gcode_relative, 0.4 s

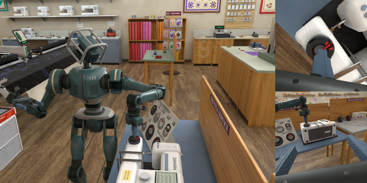R 331 -268 350, 44 90 -7, 89 -42 18, 110. L 459 365 240, 2 0 -100, 80 60 2, 0. Base. Camera 1565 464 894, -94 -7 -34, -6 100 -2

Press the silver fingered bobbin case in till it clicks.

T2 G91 G1 X-0.3 Y0.3 Z24.2
